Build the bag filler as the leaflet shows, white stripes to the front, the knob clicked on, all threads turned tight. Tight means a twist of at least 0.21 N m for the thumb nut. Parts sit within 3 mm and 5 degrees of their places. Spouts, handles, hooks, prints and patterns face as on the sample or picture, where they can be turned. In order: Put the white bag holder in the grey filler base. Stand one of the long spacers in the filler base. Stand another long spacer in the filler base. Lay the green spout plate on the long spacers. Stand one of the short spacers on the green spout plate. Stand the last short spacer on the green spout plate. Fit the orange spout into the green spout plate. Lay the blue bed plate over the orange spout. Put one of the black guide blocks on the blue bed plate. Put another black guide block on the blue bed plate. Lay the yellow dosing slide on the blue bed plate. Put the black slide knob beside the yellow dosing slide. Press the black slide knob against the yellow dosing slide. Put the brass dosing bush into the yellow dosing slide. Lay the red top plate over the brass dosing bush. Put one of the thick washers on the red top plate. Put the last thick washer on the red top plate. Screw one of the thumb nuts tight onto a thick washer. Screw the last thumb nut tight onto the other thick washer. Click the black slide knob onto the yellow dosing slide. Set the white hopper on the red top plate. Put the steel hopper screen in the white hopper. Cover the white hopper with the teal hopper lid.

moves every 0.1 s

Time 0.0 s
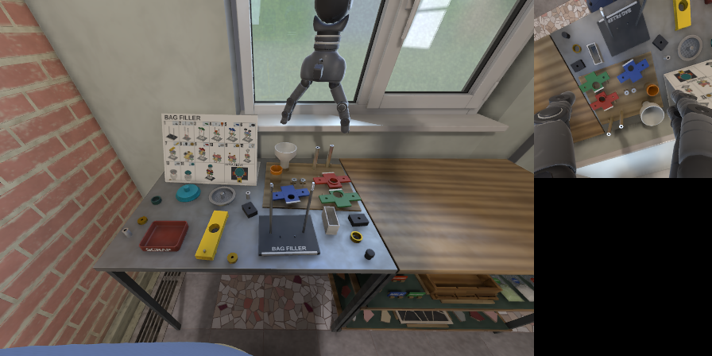C539 R533552386500600500410500544152t500408677i515590678m485590678e595452294 E526539

R499499499
E509503
E532510
R498499500 E565521
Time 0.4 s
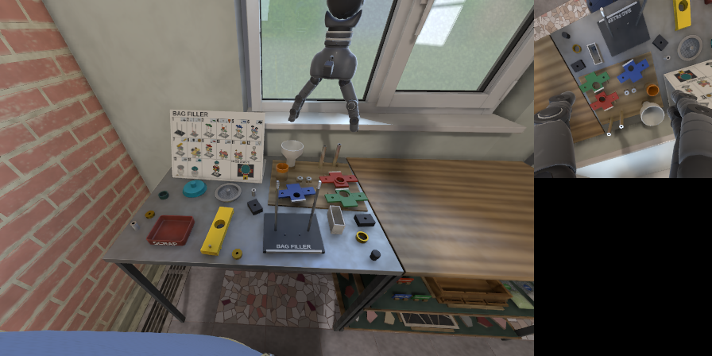C540 R543552384500600500413500550152t500408677i515590678m485590678e599451288 E529540

E599531
E625540
E642545
E643546
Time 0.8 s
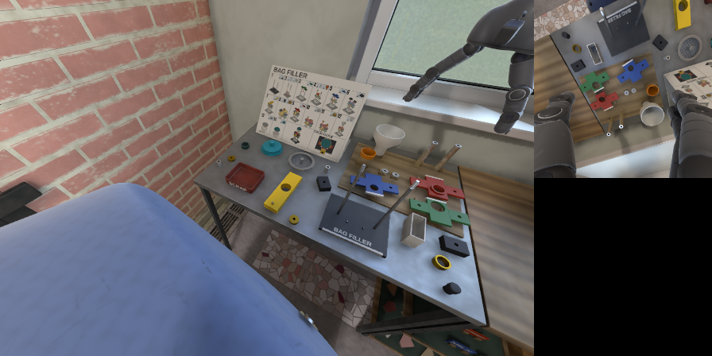C548 R604549351500600500443500582152t500408677i515590678m485590678e614449240 E554548

E632542
E607534
E572523
hold
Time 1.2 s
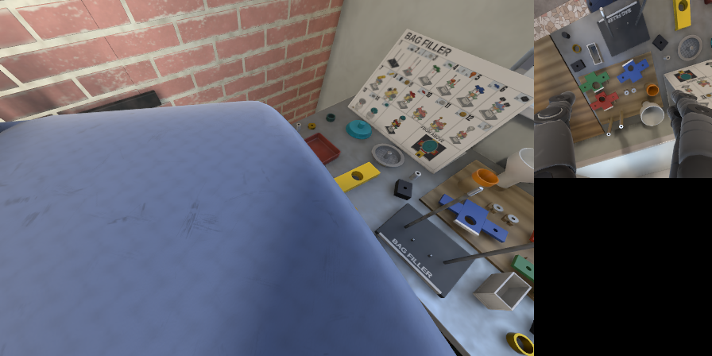C557 R648547285499600500491500600152t500408677i515590678m485590678e602446183 E584557

hold
hold
hold
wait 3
E492499
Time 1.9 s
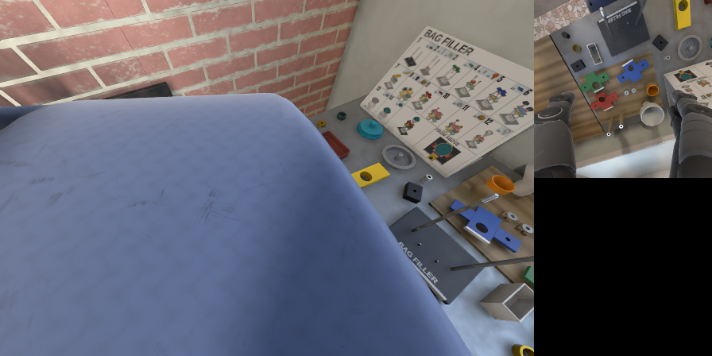C558 R650547280499600500494500600152t500408677i515590678m485590678e600446180 E586558

E473497
E444495
E411492
E382489
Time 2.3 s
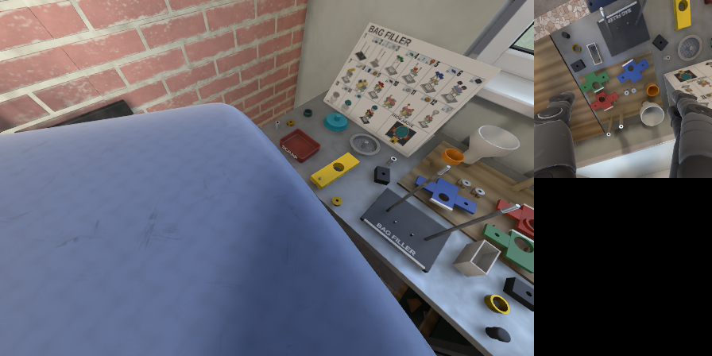C557 R634547316499600500470500595152t500408677i515590678m485590678e610446207 E572557

E359486
E345485
E340485
E344485
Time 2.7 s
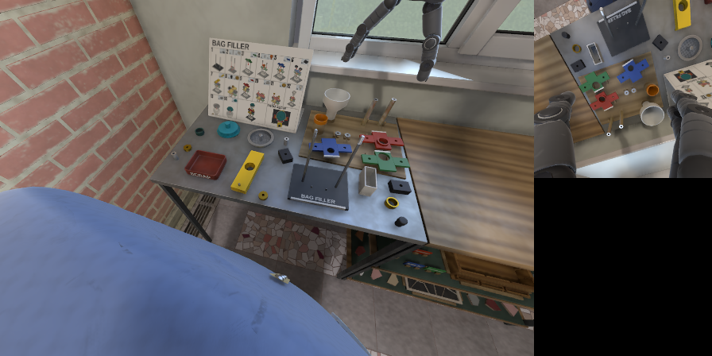C553 R557548382500600500418500558152t500408677i515590678m485590678e604447281 E535553

E357486
E379488
E408491
E443495
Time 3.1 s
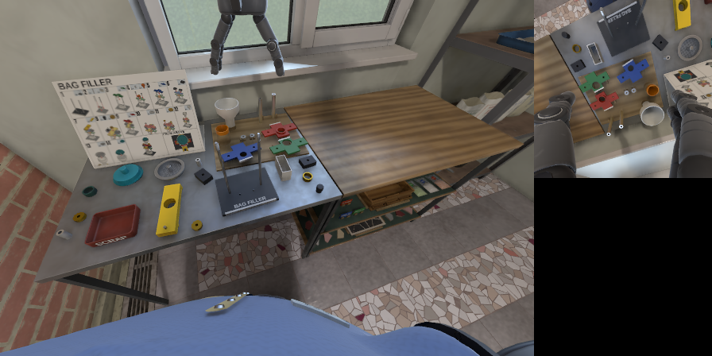C550 R479549392500600499401500511152t500408677i515590678m485590678e568448327 E506550

hold
hold
hold
hold
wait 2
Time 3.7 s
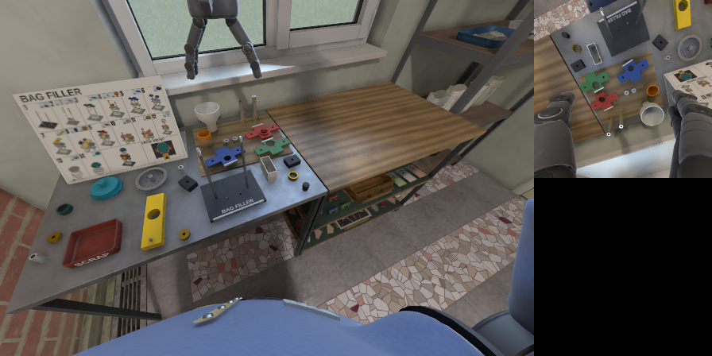C550 R468549391500600499400500505152t500408677i515590678m485590678e562448331 E502550

hold
R499497499
R499495499e499497501
R499491498e499493502
R499487498e499489503
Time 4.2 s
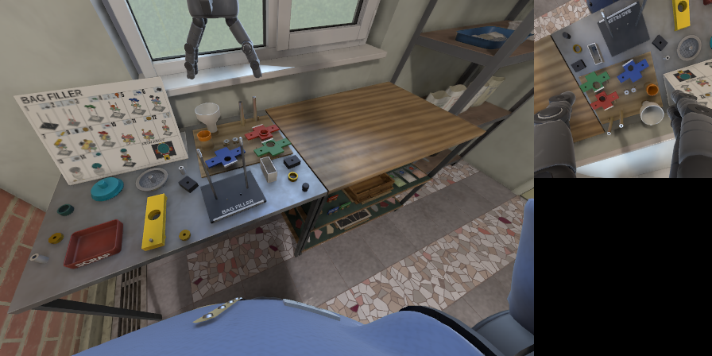C550 R468548391500600499400500505152t500408677i515590678m485590678e562447331 E502550

R499484499e499486503
R499481499e499483502
R498478499e499481501
R498474499e498480500
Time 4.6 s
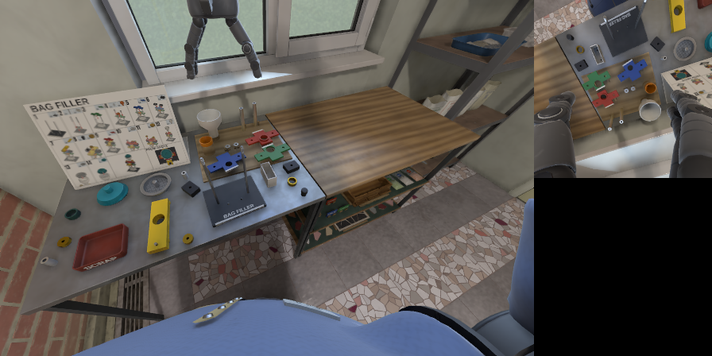C550 R468548391500600499400500505152t500408677i515590678m485590678e562447331 E502550

R499474499e498480500
R499476499e499480501
R499477499e499480502
R499477499e499480502
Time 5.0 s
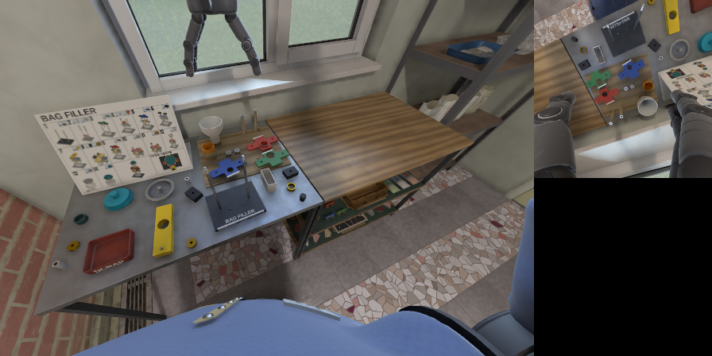C550 R468547391500600499400500505152t500408677i515590678m485590678e562447330 E502550

R499478499e499481502
R499478499e499481502
R499479499e499481502
R499480498e499481502
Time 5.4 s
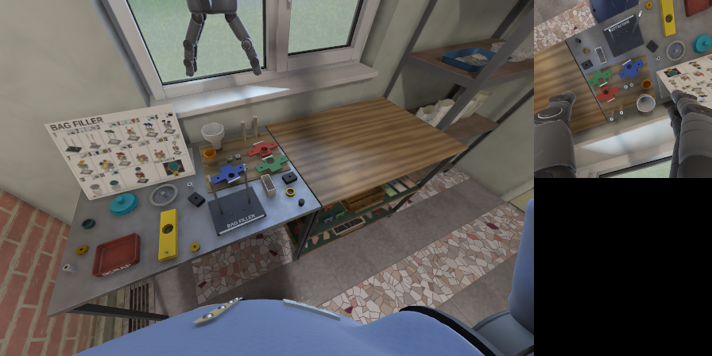C550 R468547391500600499400500505152t500408677i515590678m485590678e562447330 E502550

R499479498e499481502
R498478499e499481502
R498479499e499481502
R499478499e499481502
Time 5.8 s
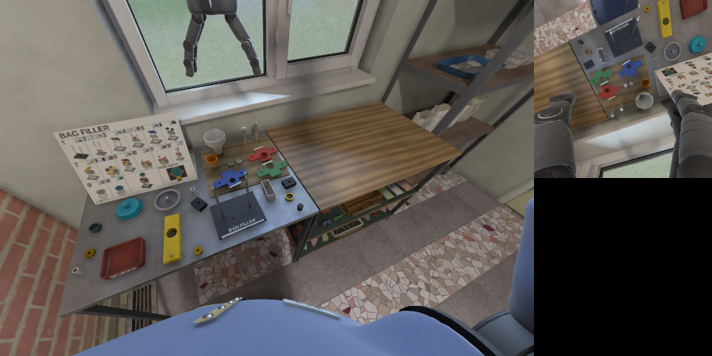C550 R468547391500600499400500505152t500408677i515590678m485590678e562447330 E502550

R499477499e499481502
R499478499e499481502
R498479498e499480502
R498478498e499480502
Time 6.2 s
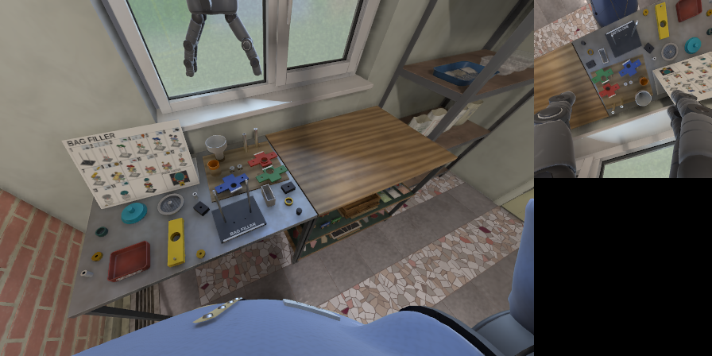C550 R468547391500600499400500505152t500408677i515590678m485590678e562447330 E502550

R499477499e499480502
R499478499e499481502
R499480499e499482502
R498478499e499481502
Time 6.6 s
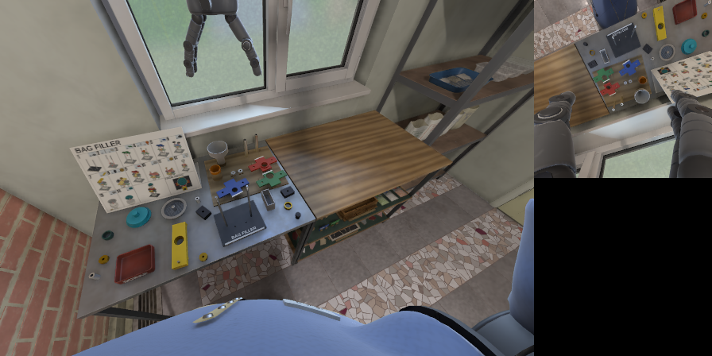C550 R468547391500600499400500505152t500408677i515590678m485590678e562447330 E502550

R498478498e499480502
R499477498e499480502
R499478498e499481502
R499477499e499481502
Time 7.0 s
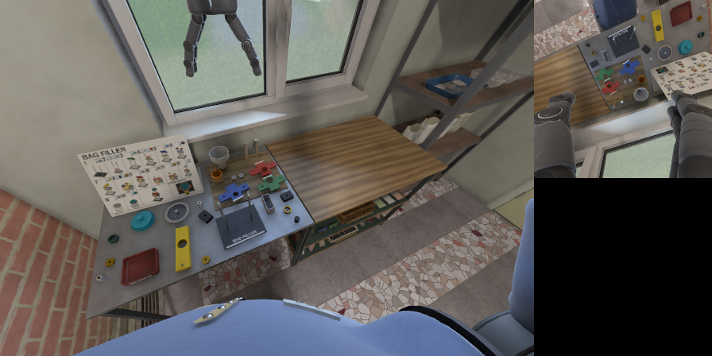C550 R468547391500600499400500505152t500408677i515590678m485590678e562447330 E502550

R498478499e498481502
R498478499e498481502
R499480498e499481502
R499479498e499481502
